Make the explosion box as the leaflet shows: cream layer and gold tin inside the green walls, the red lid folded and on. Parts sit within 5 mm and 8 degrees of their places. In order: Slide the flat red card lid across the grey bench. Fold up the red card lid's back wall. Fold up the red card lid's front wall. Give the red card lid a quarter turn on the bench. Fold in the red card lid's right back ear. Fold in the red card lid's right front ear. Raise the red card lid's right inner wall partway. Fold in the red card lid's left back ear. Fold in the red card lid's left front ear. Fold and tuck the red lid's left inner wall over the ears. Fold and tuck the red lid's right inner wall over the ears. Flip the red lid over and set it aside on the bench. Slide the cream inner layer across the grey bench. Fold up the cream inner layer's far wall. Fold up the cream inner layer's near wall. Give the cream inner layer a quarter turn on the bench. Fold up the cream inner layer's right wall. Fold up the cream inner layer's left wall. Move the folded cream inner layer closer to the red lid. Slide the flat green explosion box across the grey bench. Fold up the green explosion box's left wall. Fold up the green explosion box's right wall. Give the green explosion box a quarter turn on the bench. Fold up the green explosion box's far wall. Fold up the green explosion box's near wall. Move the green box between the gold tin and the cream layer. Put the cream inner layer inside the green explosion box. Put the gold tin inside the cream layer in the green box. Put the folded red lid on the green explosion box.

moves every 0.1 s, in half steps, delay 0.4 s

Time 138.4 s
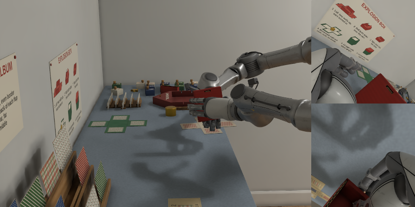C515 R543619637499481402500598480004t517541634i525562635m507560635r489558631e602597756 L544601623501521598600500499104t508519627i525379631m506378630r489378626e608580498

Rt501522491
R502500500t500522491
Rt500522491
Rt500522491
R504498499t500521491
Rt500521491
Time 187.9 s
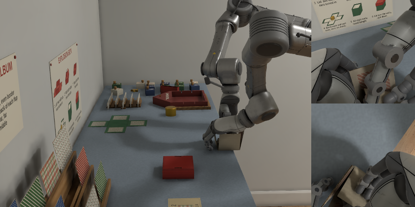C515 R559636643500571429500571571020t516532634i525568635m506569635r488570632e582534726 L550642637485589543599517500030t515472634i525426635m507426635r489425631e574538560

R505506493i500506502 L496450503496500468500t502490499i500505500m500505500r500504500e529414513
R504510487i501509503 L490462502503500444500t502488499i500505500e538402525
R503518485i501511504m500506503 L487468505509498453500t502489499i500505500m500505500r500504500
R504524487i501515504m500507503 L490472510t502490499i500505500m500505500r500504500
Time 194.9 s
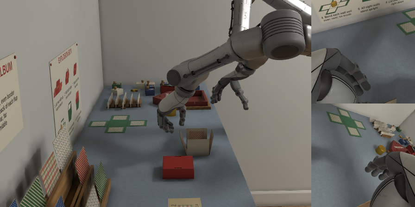C515 R563615663500600500435500576103t508479627i525623629m507624629r489624625e591504703 L515619623524587543596472502021t516468635i525431635m506431635r489430631e581531541

L594500420500440467500e543494432
L594502418498438470500e546506423
L594500418498438470500e550512425
L594500420500440469500e553512430
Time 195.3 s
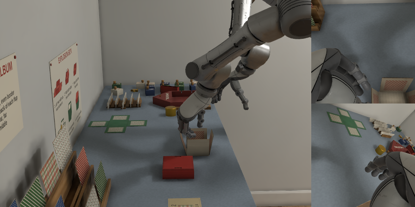C515 R563614663500600500435500576103t508479627i525623629m507624629r489624625e591504703 L534618606520581555578453541021t515468635i524431635m506431635r489430631e591518532

L594502422500440469500e557518427
L593502424500442469500e558518433
L579506435499450474500e550520445
L560508451498462480500e538526456
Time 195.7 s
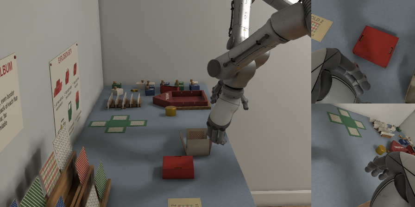C515 R563615663500600500435500576103t508479627i525623629m507624629r489624625e591504703 L550618592511578561547441566021t515468635i524431635m506431635r489430631e603519516

L534506475500478488500
hold
hold
hold
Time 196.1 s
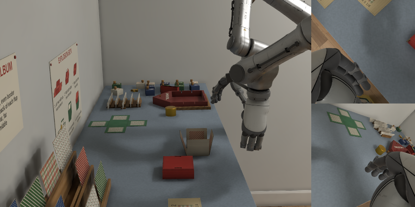C515 R563614663500600500435500576103t508479627i525623629m507624629r489624625e591504703 L567619577501577564508436576021t515468635i524431635m506431635r489430631e615523504

hold
hold
B504494500
L502498502 B510483500
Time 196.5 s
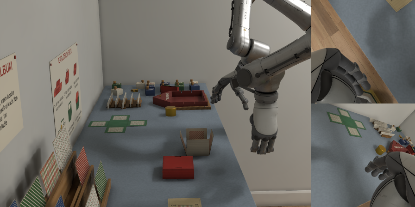C515 R563614663500600500435500576103t508479627i525623629m507624629r489624625e591504703 L569620575500576564501436576021t515468635i524431635m506431635r489430631e616524502

B517470501
B523459501
B528451500
B531446500
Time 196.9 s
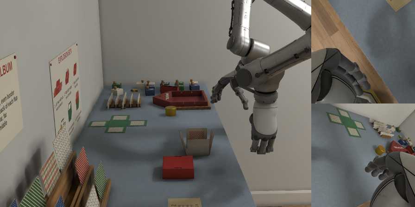C515 R562614664500600501435499576103t508479627i525623629m507624629r489624625e589504706 L568620577500576565501435576021t515468635i524431635m506431635r489430631e614524505

B532444501
B532445501
B529451500
B524459500
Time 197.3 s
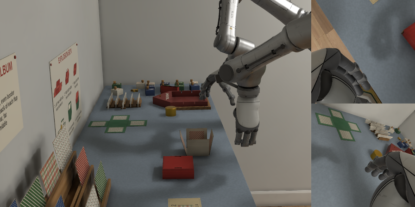C515 R550615685500600500435500576103t508479627i525623629m507624629r489624625e579504726 L557620597500577564501436577021t515468635i524431635m506431635r489430631e603524525

B518469500
L505498495500500500500 B511480500
L505498495
hold
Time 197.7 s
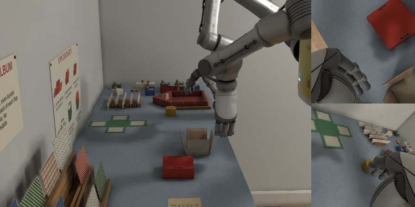C515 R538615706500600500434500576103t508479627i525623629m507624629r489624625e567504746 L545620618500577564500436577021t515468635i524431635m506431635r489430631e592524545

hold
hold
hold
hold
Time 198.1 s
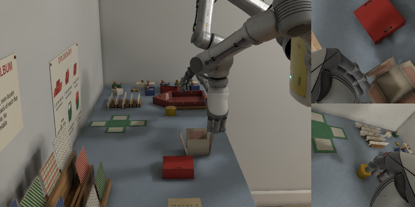C515 R536614711500600500434500576103t508479627i525623629m507624629r489624625e564504751 L543619623500577564500436577021t515468635i524431635m506431635r489430631e589524550

hold
hold
R470502504
R435506511
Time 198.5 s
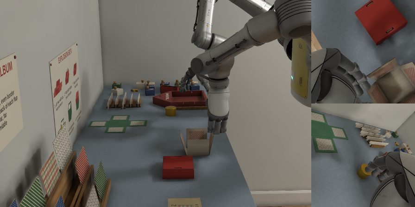C515 R536615710500600500435500576103t508479627i525623629m507624629r489624625e564504751 L543620623500577564500436577021t515468635i524431635m506431635r489430631e589524550

R404512517
R387512519
R381512518e474542501
R381512516
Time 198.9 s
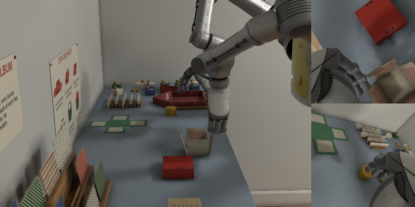C515 R527615711500600500434500576103t508479627i525623629m507624629r489624625e563506752 L543620622500577564500436577021t515468635i524431635m506431635r489430631e589524550

R379512516
R379512516
R379512518
R379514518
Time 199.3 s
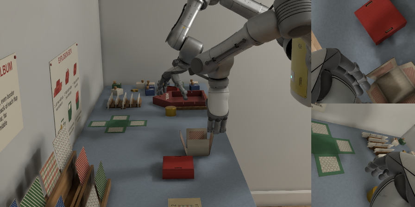C515 R505618714501600500435500576103t508479627i525623629m507624629r489624625e558514753 L543620622500577564500436577021t515468635i524431635m506431635r489430631e589524550

R379516516
R383524515
R393544515
R409564512
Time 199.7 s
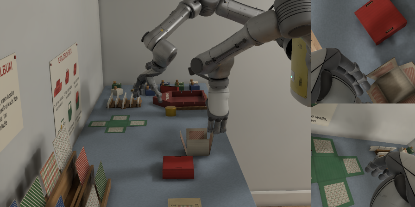C515 R480621717501600500435501576103t508479627i525623629m507624629r489624625e551527751 L543620622500577564500436577021t515468635i524431635m506431635r489430631e589524550

R436570509
R464562505
R486536503
hold
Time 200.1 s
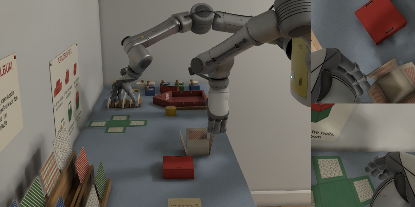C515 R457629720502600500435501576103t508479627i525623629m507624629r489624625e545548742 L543620622500577564500436577021t515468635i524431635m506431635r489430631e589524550

hold
hold
R502514502
R504530501
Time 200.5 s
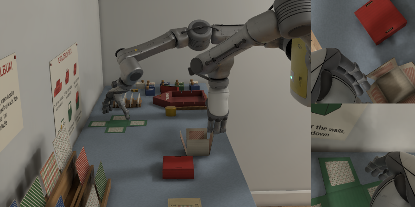C515 R452638721500600500435500576103t508479627i525623629m507624629r489624625e544558738 L543620622500577564500436577021t515468635i524431635m506431635r489430631e589524550

R505534503500502500500
R505526503
R504520501
R506514499
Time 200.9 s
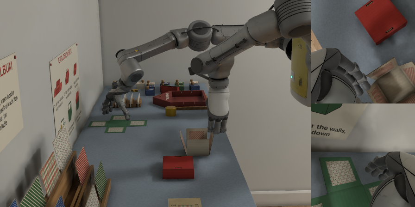C515 R452642720500600500435500576103t508479627i525623629m507624629r489624625e544560737 L543620622500577564500436577021t515468635i524431635m506431635r489430631e589524550

R518506490
R534504479
R554502463498498500500m499497502
R570502451m499496502e501454496
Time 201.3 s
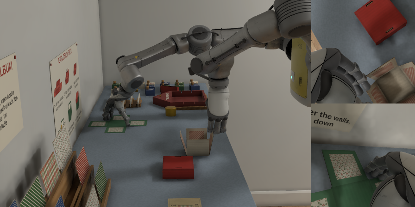C515 R452646720500600500435500576103t508479627i525623629m507625628r489624625e544564736 L543620622500577564500436577021t515468635i524431635m506431635r489430631e589524550

R579502445m499495502
R580502443499498496500m500494502
R578502443
R581502447m500494502
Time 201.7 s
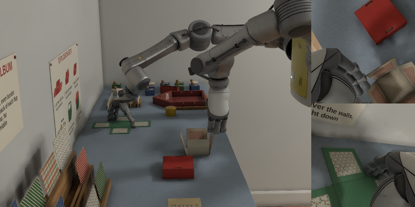C515 R463646712499600500435499576103t508479627i525623629m506627628r489624625e544555737 L543620622500577564500436577021t515468635i524431635m506431635r489430631e589524550

R585502454m500493502
R588502460498498498500t500499500
R592502469
R594502479m499494501
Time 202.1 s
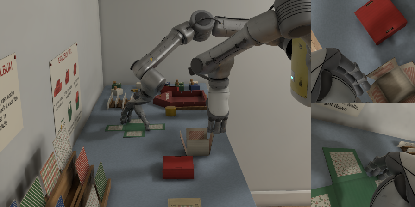C515 R477646702499600501434499575103t508479627i525623629m507626628r489624625e545546734 L543620622500577564500436577021t515468635i524431635m506431635r489430631e589524550

R595502487
R596502491t500501500
R598502490
R598502490e507480486
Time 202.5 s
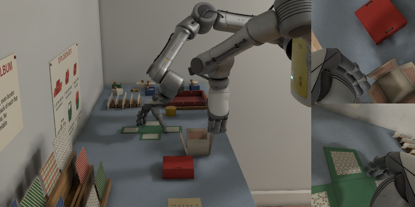C515 R497646695498600501433498574103t507478627i525623629m507623629r489624625e547538732 L543620622500577564500436577021t515468635i524431635m506431635r489430631e589524550

R598502490e508482480
R592502492m499497502e507486482
R575502495e505490485
R553500498m499498502e502496491
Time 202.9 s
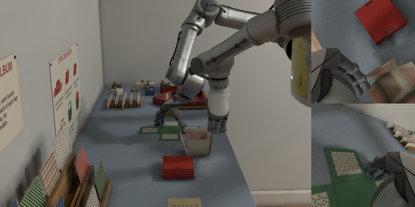C515 R513646693498600500433498574103t508479627i525623629m507622628r489624625e549532729 L543620622500577564500436577021t515468635i524431635m506431635r489430631e589524550

R528500498
Rm499497501
hold
hold
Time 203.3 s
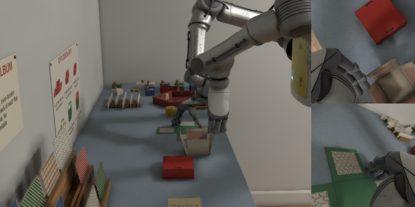C515 R528646692498600501433499574103t508479627i525623629m507623629r489624625e551529725 L543620622500577564500436577021t515468635i524431635m506431635r489430631e589524550

B496500500
B484500500
B467500500
B454500500
Rm498494502 B448499500
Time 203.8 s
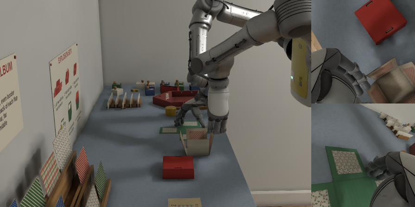C515 R529646692499600501433499574103t508479627i525623629m507624629r489624625e551529725 L543620622500577564500436577021t515468635i524431635m506431635r489430631e590524550

Rm499495501 B450499500
Rm500499500 B461500500
Rm501503499 B478500500
Rm501504499
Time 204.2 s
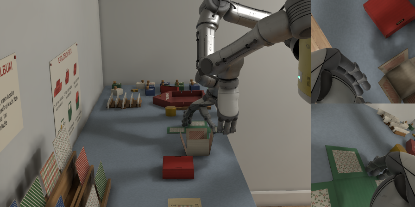C515 R544646692499600501433499574103t508479627i525623628m506623629r489624625e568529725 L557619622500577564500436577021t515468635i524431635m506431635r489430631e607524550

hold
hold
R507500503
hold
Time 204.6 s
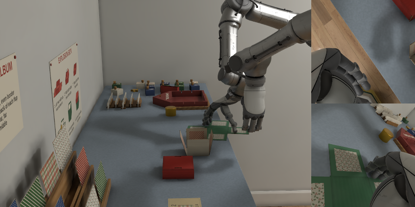C515 R558646692499600500433499574103t508479627i525623629m506622629r489624625e579529726 L572619622500577564500436577021t515468635i524431635m506431635r489430631e617524550

hold
hold
hold
R504500501500494500500i499500499
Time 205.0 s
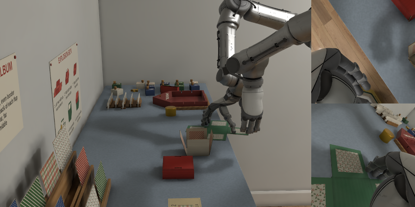C515 R557646692499600501433499574103t508479627i525623628m507624628r489624625e578529725 L570620622500577564500436577021t515468635i524431635m506431635r489430631e617524550

R507500503500486500500
R511498502500480500500
R511498502498478500500m501499501
R511498502498480500500i500500501
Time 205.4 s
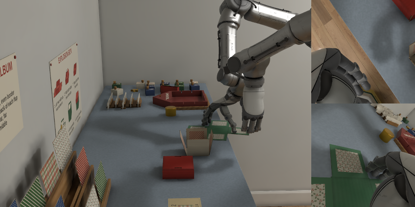C515 R557646692499600500433499574103t508479627i525623628m506624628r489624625e579529725 L571620622500577564500436577021t515468635i524431635m506431635r489430631e617524550

R509498502500484500500
L502498502
Rm500499500
R502500502
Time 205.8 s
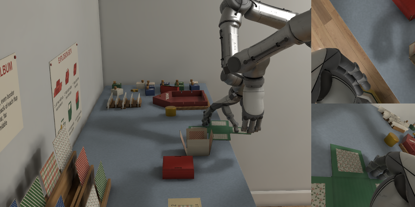C515 R559646692499600500422499563103t508479627i524624628m507624629r489624625e579527726 L571620622500577564500436577021t515468635i524431635m506431635r489430631e617524550

hold
hold
hold
hold
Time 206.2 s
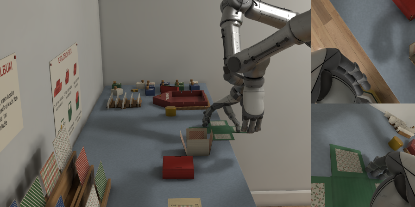C515 R559646692499600501420499560103t508479627i524624628m506624629r489624625e579526726 L571620622500577564500436577021t515468635i524431635m506431635r489430631e617524550

R500500502m499500500
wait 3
R502496502
R502488502
R502476502
R502462502
R500446502
R501440504498502498500t500502501i501497502m501498501r500498501
R493456507491512496500t501505503i501494504m501494504r500494504
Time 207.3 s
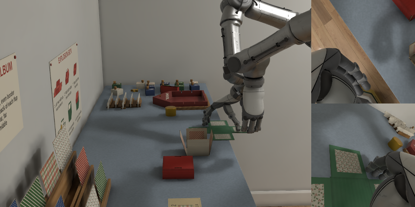C515 R559644692499600501420499560103t508479627i524623628m506624629r489624625e580525727 L571620622500577564500436577021t515468635i524431635m506431635r489430631e617524550

R484476511482524491500t501508505i500491505m500491505r500491505 L501498506
R475486517473534487500t501510506i500489505m500489505r500489505 L500504518
R469486520468542484500t501505502i500489503m500489503r500489503e495516587 L499512535502500500500
R468486523466546482500t500499499i500489502m500489502r500489502e497520588 L500516551504500499500
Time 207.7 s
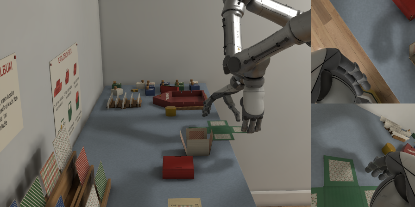C515 R558633693501600496424503565103t508482628i525620631m507620631r489621627e583517733 L571619622500577564500436577021t515468635i524431635m506431635r489430631e617524550

R469484520466546484500t500499500i500491501m500490501r500490501 L502520559504502501500
R469486520464546485500t500503501i500491500m500490500r500490500 L502522563504502501500
R469488518464546485500t501508503i500491500m500490500r500490500 L500522563504500501500
R469492517466546482500t502511502i500490500m500489500r500489500 L500520563506500501500
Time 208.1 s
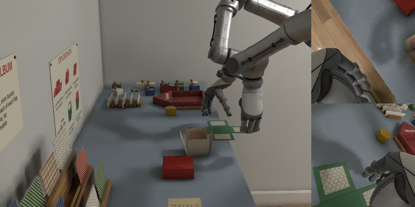C515 R553631695507597476444524579103t509488632i525607635m507608635r489609631e582520749 L570622628500576565500435576021t515468635i524431635m506431635r489430631e612524554

R466496513466546484500t502511501i500490500m500489500r500489500 L500520563e451510549
R459514498469542486500t502511500i500489500m500489500r500489500 L500522563504502499500e451510551
R452532483475534489500t502510500i500489500m500489500r500489500 L500522561504502499500e455514548
R458542472484520493500t502510500i500489500m500489500r500489500 L500518551504500499500e463514540
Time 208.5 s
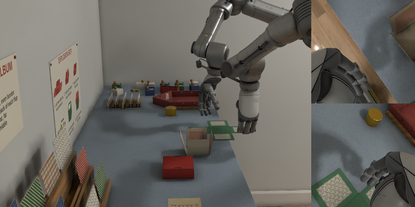C515 R546628697506587451476549584085t509494634i525596635m506595636r489596632e583527766 L570627641500574568501432574021t515468635i524431635m506431635r489430631e602526562

R469542467t502510500i500489500m500488500r500489500 L499518537504500501500e472514532
R485536478t502511500i500489500m500488500r500489500 L502536520
R498532492t502511500i500494500m500495500r500495500 L502560508
R502526500t502511500i500494500m500495500r500495500 L501566504
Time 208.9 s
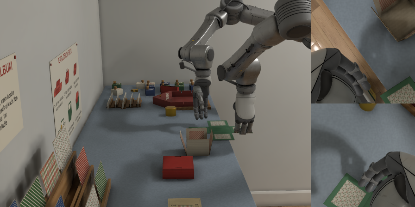C515 R536633694499577436501564577058t511507634i525582636m506581636r489582632e580538769 L569631654502572570501430572021t515468635i524431635m506431635r489430631e593528572

R502524502t502511500 L501556506
R502518502t502511500 L504534507
R502516500t500502499i500497499m500501500 L502512510
Rt500504499i500497499m500503501 L499500516
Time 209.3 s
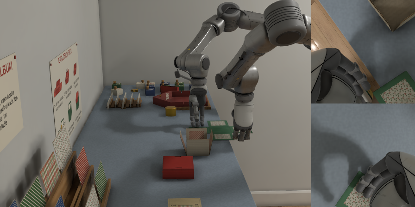C515 R534640691499576435501565576035t514520634i525572636m506572636r489572632e578543766 L569642657502571571501429571021t515468635i524431635m506431635r489430631e587534576

Rt500503499 L501498524
R503510495t500504500 L502498528e486498531
Rt500502500 L502498528
L502498518
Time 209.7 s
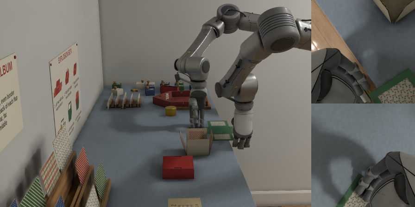C515 R534642692499577436501564577019t515528633i525566635m506562632r489570632e577544766 L569646660501571571502429571021t515468635i524431635m506431635r489430631e584537580

Rt500501501i500504501
Rm501508503 L500498500
Rm501509504
Rm501510504
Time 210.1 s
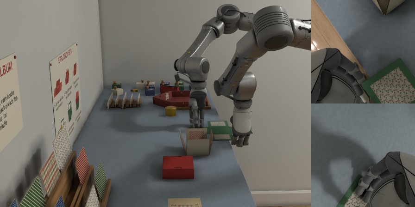C515 R534642692499577436502564577015t515531633i525566634m506561632r489569631e577545766 L569646665501571570501430571021t515468635i524431635m506431635r489430631e582537585

Ri500504501m501511504
Ri500505502m501513505
Rm501514505 L500500498
Ri501505501m501515505
Ri501506501m500516505
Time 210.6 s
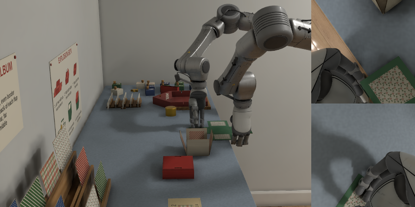C515 R534642692499577436502564577016t516532634i524567635m506562633r489570632e577544766 L569646665501571571502429571021t515468635i525431635m506431635r489430631e582537585

Rm500517505
Rm500518504
Ri501505501m501518504 L500492500
Ri501505501m501519504 L501478496
Ri501505501 L491466498
Rm501520504 L476462503
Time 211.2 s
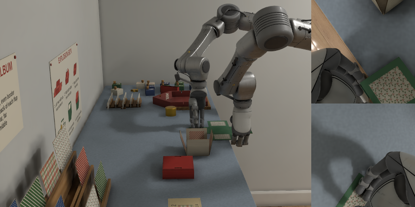C515 R534641692499577436501564577018t516532634i525569635m506565634r489570632e577544765 L569646664501571571501429571021t515468635i524431635m506431635r489430631e582537585

L461460510
Rm501520504 L448460515
Rm501520505 L447460519
Rm501521505 L453458528
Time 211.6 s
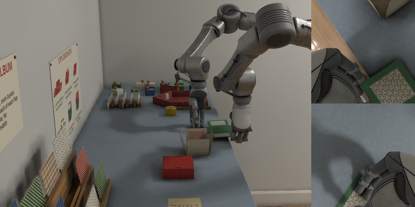C515 R534641691499577436501564577019t516532634i525570635m506566634r489570632e577544765 L567640664501571571501429571021t515468635i525430635m506431635r489430631e584534583

L467458539
Rm500522505 L488460551i501501500e489482539
L506470558e487482547
L515482562i500501500e486488550
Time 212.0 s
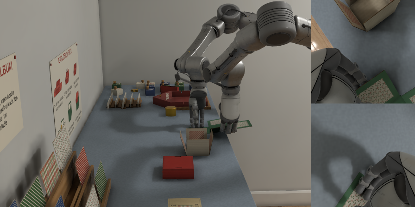C515 R534641691499577436502564577019t516532634i525570635m506567635r489570632e577544765 L557632668502571570501430571021t515468635i525430635m506431635r489430631e584533584

Ri501503501m501522504 L515496562e484496550
L512510559
L508522549
Rm501523504 L503528536
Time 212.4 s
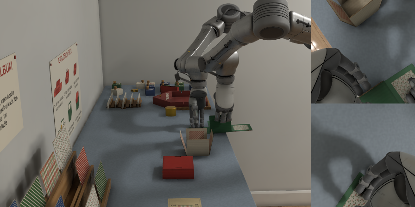C515 R534641691499577436502564577020t516532634i525570635m506567635r489570632e577544765 L557626681501571570502430571021t516468635i525431635m506431635r489430631e581529593

Ri500503501 L501532524
Ri500502501 L502534518
L500534512
Rm501524504 L500532508
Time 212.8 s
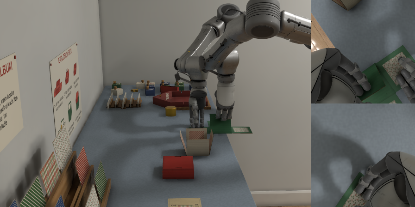C515 R534641691499577436502564577020t516532634i525570636m506567635r489570632e577544765 L558629689501571570501430571020t516468635i525431635m506431635r489430631e578531603

L501526506
L501520504i500499500
L500514502
L500510500
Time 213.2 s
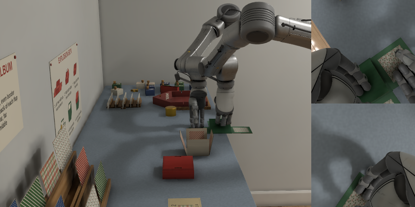C515 R534641691499577436502564577020t516532634i525569636m506567635r489570632e577544765 L558636692501571570501430571020t516468635i525432635m506431635r489430631e576536607

Ri500502500m501525504 L500506502m500499500
hold
L500498502m500496501
L500492502
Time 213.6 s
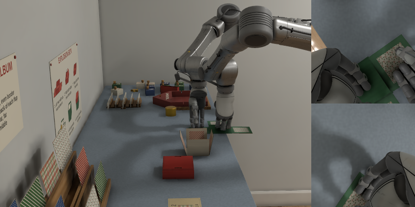C515 R534641691498577436502564577020t516532634i525570636m506568635r489570632e577544765 L558640692501571570502430571020t516468635i525431635m506433635r489430631e575538608

Ri500501500 L500482500m500496502
L499472496m500497501
Rm501525504 L500466492m500499500
L500466490m500501499e509478484
L501466484e511480482
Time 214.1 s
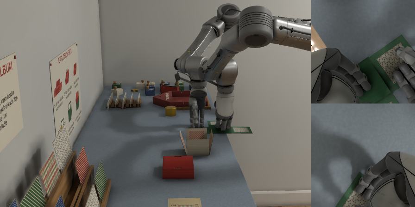C515 R534641691499577436502564577020t516532634i525570636m506568635r489570632e577544765 L558639693501571570502430571021t516468635i525431635m506431635r489430631e575537608

Ri501500500m501525504 L499466476e513482471
Ri501500500 L500472467m500501500e513488463
Ri500499500 L500482459e514492458
L500496461494500499500e509492476
